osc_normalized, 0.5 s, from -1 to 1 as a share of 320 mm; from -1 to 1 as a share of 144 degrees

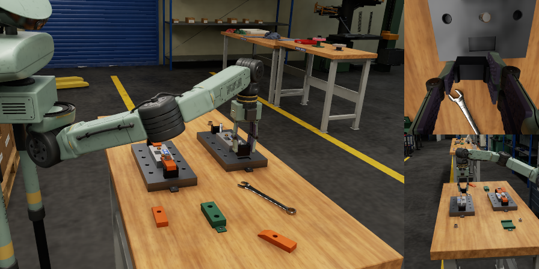R 794 66 86, 0 -1 -100, 99 15 0, 41. Base. Camera 498 -1016 540, 14 93 -35, 99 -13 3

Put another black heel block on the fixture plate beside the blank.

[0.031, 0.057, -0.043, 0.000, 0.000, 0.016, 0.47, 0.000, 0.000, 0.000]
